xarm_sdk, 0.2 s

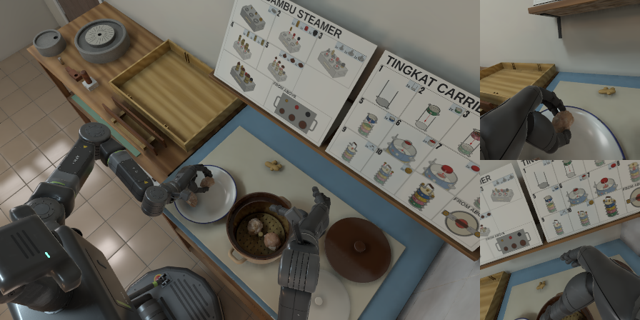R 546 -145 381, 16 78 -61, 96 -27 -9, 96, tips 15 -12 123, 21 106 124, 4 106 125, -13 107 122, -28 104 102. L 455 163 104, 51 -26 -82, -69 -70 -21, 31, tips 15 -24 124, 24 -71 125, 6 -71 125, -10 -42 56, -22 -42 51. Base. Camera 271 -315 1140, 28 40 -87, 78 -62 -4
right.set_servo_cartesian([546.1, -144.6, 381.2, -171.1, -52.0, 67.5])
right.set_gripper_position(850)
right.move_thumb(15.0, -12.1, 123.1)
right.move_index(21.1, 105.7, 124.2)
right.move_middle(4.0, 106.3, 125.3)
right.move_ring(-12.5, 106.7, 121.6)
right.move_little(-28.1, 104.4, 102.2)
left.set_servo_cartesian([455.0, 163.0, 104.3, -165.8, -32.7, -52.3])
left.set_gripper_position(278)
left.move_thumb(15.0, -24.3, 123.7)
left.move_index(24.2, -70.6, 125.3)
left.move_middle(5.9, -70.9, 124.7)
left.move_ring(-9.7, -42.3, 56.1)
left.move_little(-21.8, -41.5, 50.9)
base.move(0.0, 0.0, 0.0)

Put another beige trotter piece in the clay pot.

right.set_servo_cartesian([546.4, -144.6, 381.2, -171.1, -52.1, 67.5])
right.move_thumb(14.9, -12.0, 123.1)
left.set_servo_cartesian([458.0, 138.3, 130.9, -164.7, -30.3, -62.9])
left.set_gripper_position(147)
left.move_thumb(17.2, -44.2, 118.4)
left.move_index(22.5, -60.9, 122.8)
left.move_middle(5.8, -61.2, 121.2)
left.move_ring(-10.6, -42.1, 55.8)
left.move_little(-21.4, -41.5, 50.8)
